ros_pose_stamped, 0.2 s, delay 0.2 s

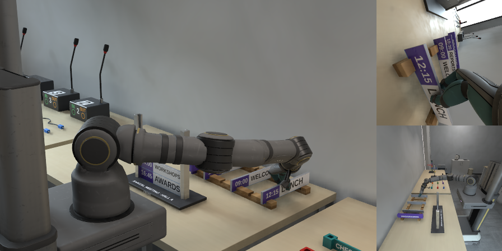R 670 -66 41, 52 -2 -85, 7 100 1, 3, tips 12 30 105, 20 45 106, 6 46 105. Base. Camera -556 -958 698, 65 70 -30, 74 -68 1
pose: {position: {x: 0.6702, y: -0.0659, z: 0.0413}, orientation: {x: 0.034, y: 0.962, z: -0.003, w: 0.270}}
gripper: {position: 0.0034}
thumb: {thumb_x: 0.0122, thumb_y: 0.0297, thumb_z: 0.1050}
index: {index_x: 0.0197, index_y: 0.0452, index_z: 0.1063}
middle: {middle_x: 0.0057, middle_y: 0.0463, middle_z: 0.1053}
base: {forward: 0.0000, left: 0.0000, turn_left: 0.000}

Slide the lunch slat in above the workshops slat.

pose: {position: {x: 0.6698, y: -0.0665, z: 0.1006}, orientation: {x: 0.121, y: 0.954, z: -0.025, w: 0.272}}
gripper: {position: 0.0004}
thumb: {thumb_x: 0.0144, thumb_y: 0.0445, thumb_z: 0.1001}
index: {index_x: 0.0184, index_y: 0.0408, index_z: 0.1036}
middle: {middle_x: 0.0053, middle_y: 0.0411, middle_z: 0.1028}
base: {forward: 0.0001, left: -0.0001, turn_left: 0.000}
